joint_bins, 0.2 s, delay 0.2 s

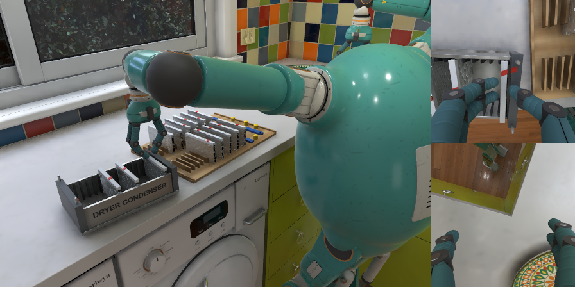R joints 72 104 -36 125 -63 99 -166, 311 -348 201, 1 1 -100, 84 54 1, 126, tips 0 -75 146, 12 74 147, -12 74 147. L joints 99 124 -94 118 -76 82 -71, 281 506 105, -1 1 -100, 11 -99 -1, 14, tips 0 17 145, 12 -15 147, -12 -14 147. Torso joints 476. Base. Camera -514 767 525, 77 -46 -45, -52 -85 -3

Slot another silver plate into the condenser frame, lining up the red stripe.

128 128 128 128 128 128 128 255 128 128 128 128 128 128 128 128 128 128 107 135 118 130 130 146 38 128 127 128 128 128 128 128 128 128 128 128 128 128
